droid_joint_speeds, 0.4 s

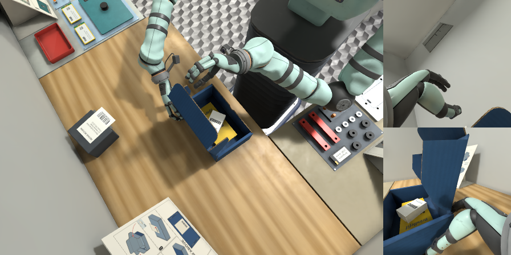R joints 46 40 -51 68 126 -50 2, 524 -105 55, -34 62 -71, 88 48 0, 81, tips 13 -11 103, 18 88 105, 3 89 105. L joints 36 11 -44 108 -44 -58 85, 530 -34 323, 94 -20 -28, -27 7 -96, 44, tips 13 -11 104, 17 -68 105, 4 -67 105. Torso joints 310. Base. Camera 730 185 841, -20 -26 -95, -69 72 -5

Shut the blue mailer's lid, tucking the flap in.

[0.00, 0.00, 0.00, 0.01, -0.01, 0.01, 0.01, 0.00, 0.000, 0.000, 0.000, 0.000, 0.000, 0.000, 0.000, 0.000, 0.000, 0.17, -0.16, -0.06, -0.56, -0.80, 0.04, 0.76, 0.45, 0.000, 0.000, 0.000, 0.000, 0.000, 0.000, 0.000, 0.000, 0.000, 0.000, 0.000, 0.000, 0.000]
